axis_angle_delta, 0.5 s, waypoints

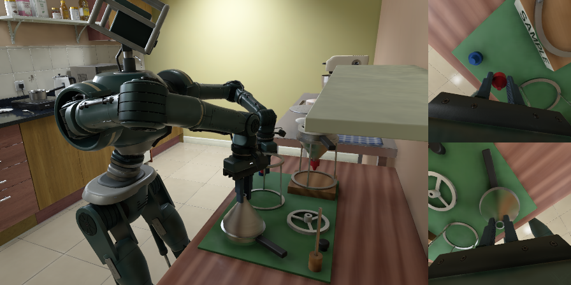R 434 -71 133, -1 0 -100, -46 -89 0, 18. L 398 296 63, 0 1 -100, 65 -76 0, 29. Base. Camera 669 -773 533, -40 86 -31, 91 41 -3

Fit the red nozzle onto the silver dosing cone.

right position: 0.1 0.0 0.4; rotation: -0.01 -0.01 -1.00 41.4; gripper: 0.8
left position: 0.0 -0.8 8.2; rotation: -0.01 0.04 1.00 5.9; gripper: 2.3
base: 0.0 0.0 0.0
